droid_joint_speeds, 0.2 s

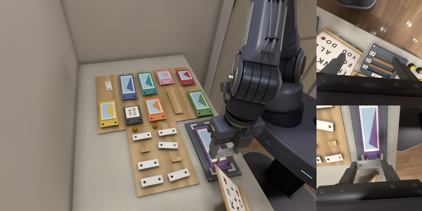R joints -16 27 9 104 -26 61 -30, 419 -94 84, 0 0 -100, -94 35 0, 58. L joints -15 19 0 86 -20 81 19, 459 184 196, 0 0 -100, 0 100 0, 110. Torso joints 415. Base. Camera 747 60 551, -42 -58 -70, -83 56 3

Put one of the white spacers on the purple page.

[-0.06, 0.02, 0.01, 0.10, -0.02, -0.09, 0.12, 0.52, 0.00, 0.00, 0.00, 0.00, 0.00, 0.00, 0.00, 0.00, 0.000, 0.000, 0.000, 0.00]
